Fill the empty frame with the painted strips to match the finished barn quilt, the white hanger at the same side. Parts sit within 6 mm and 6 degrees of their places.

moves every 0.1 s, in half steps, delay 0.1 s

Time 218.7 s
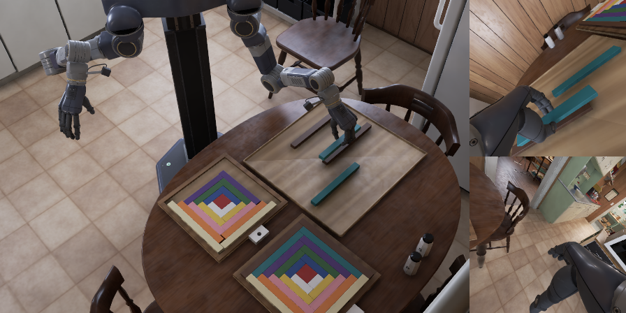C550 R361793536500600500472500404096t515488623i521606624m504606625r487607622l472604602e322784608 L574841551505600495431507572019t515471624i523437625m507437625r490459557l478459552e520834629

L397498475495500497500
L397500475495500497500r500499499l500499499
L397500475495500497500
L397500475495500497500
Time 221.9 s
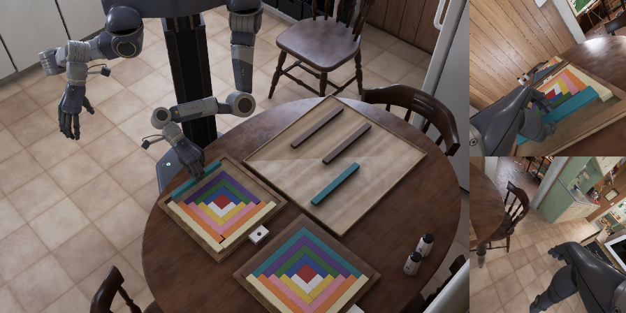C550 R360793536500600500472500404096t515488623i521606624m504606625r487607622l472604602e322784608 L449845518525593474436536568019t515470624i524437625m507437625r489457556l478458551e489820581

hold
hold
hold
L502512504501500503500
L504524505
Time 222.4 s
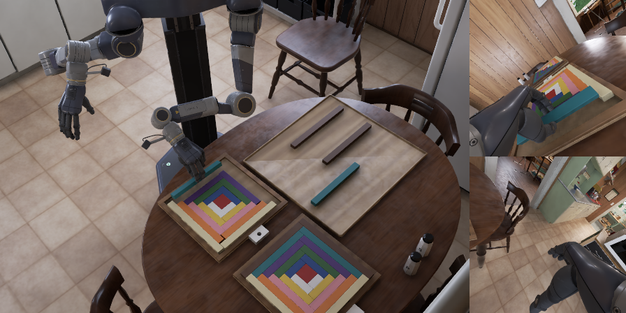C550 R360793536500600500472500404096t515488623i521606624m504606625r487607622l472604602e322784608 L449846518524594474436535568019t515470624i524437625m507437625r489457556l478458551e490820582

L504524501
L502518497t501486496i499506498m499507497
L499512497t500495499i500502499m500502499
L501506498t500501500i500499500m500499500
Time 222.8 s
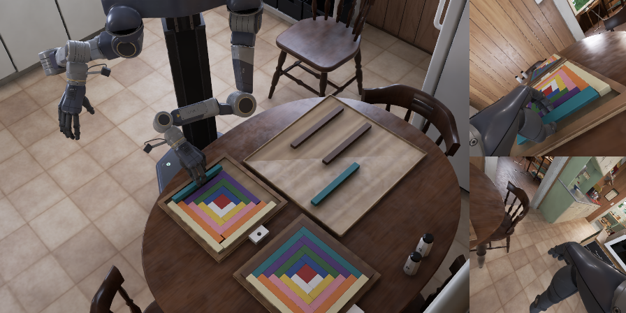C550 R360793536500600500472500404096t515488623i521606624m504606625r487607622l472604602e322784608 L450850517524594474435535568019t515471624i525437625m507437625r489457556l478458551e490821583

Lt500502500i500498500m500498500
Lt500503500i500497500m500497500
Li500497500m500497500
hold
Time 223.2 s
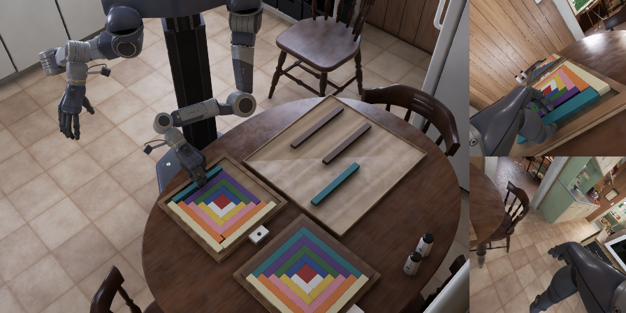C550 R360793536500600500472500404096t515488623i521606624m504606625r487607622l472604602e322784608 L450851517524594474435535568026t515474624i525434625m507433625r489457556l478458551e490821583

L501500503i500498500m500498500r500501502l500501502
L502500501
L508500496
L513498492r500500501
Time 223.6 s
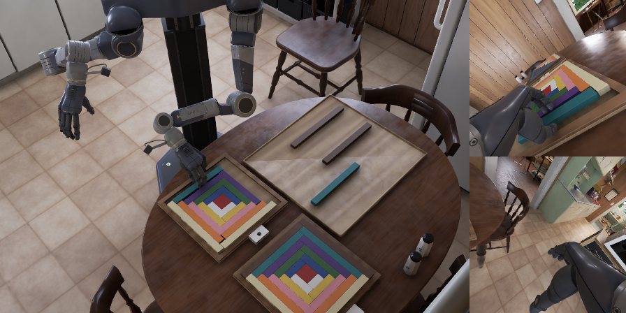C550 R360793536500600500472500404096t515488623i521606624m504606625r487607622l472604602e322784608 L450851516524594474435535568028t515474624i525432625m507431625r490458558l478459552e490821583

L511498491i499500500r500501503l501501502
L510498492r500502503l501501503
L508498496l501501502
Lr500500502l500500502
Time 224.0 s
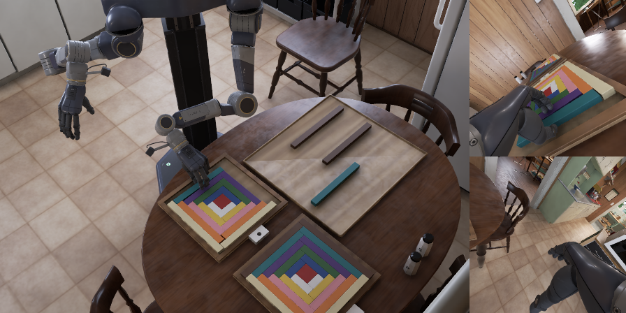C550 R360793536500600500472500404096t515488623i521606624m504606625r487607622l472604602e322784608 L452851514524594474435535568029t515476624i524432625m507431625r490460561l478460555e491821583

L501494503
L498486506t501500500i500498500m500498500
L500474507t501501500r500500502l501500502
L509464504502500501500
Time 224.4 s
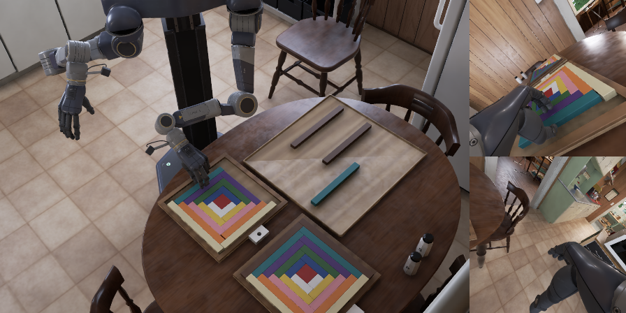C550 R360793536500600500472500404096t515488623i521606624m504606625r487607622l472604602e322784608 L452848515524594474435535568031t515476624i524430625m507430626r490459563l478460557e491821582

L538462501502500504500t500501500r500500502
L569468500504500505500r500500502l500500501e549508509
L593482501507500504500e565516521
L605492500507500504500r500501501l500501501e565520536
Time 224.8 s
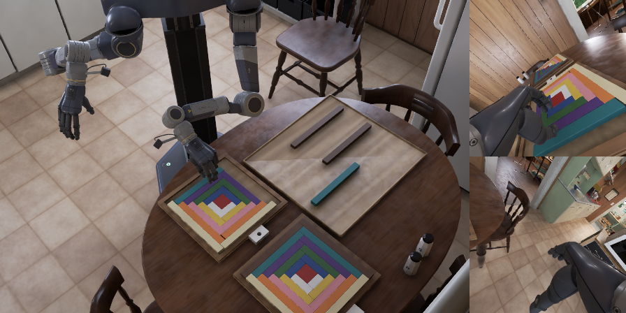C550 R360793536500600500472500404096t515488623i521606624m504606625r487607622l472604602e322784608 L465841515521595477434531569032t515477624i524430625m507429626r490459565l478460558e501823584

L610496500506500506500e561522545
L608498499506500506500e555520548
L608500499506500506500e547518548
L608498499506500506500
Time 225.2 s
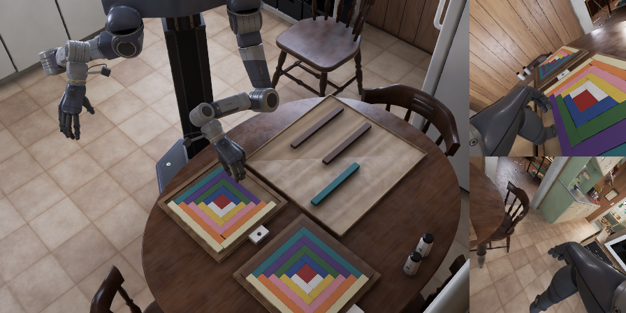C550 R360793536500600500472500404096t515488623i521606624m504606625r487607622l472604602e322784608 L488841515516597482433524570032t515477624i524430625m507429626r490460566l478461559e513827595

L610498500507500504500
L611498499507500504500
L608500499506500506500
L608500499506500506500e530498524
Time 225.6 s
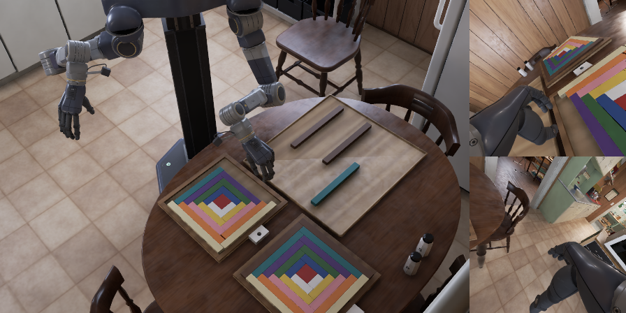C550 R360793536500600500472500404096t515488623i521606624m504606625r487607622l472604602e322784608 L512841514512598487432517572032t515477624i524430625m507429626r490460566l478461559e520830604

L608500499506500506500e534494518
L611498499506500506500
L610498500506500506500
L608498499507500504500
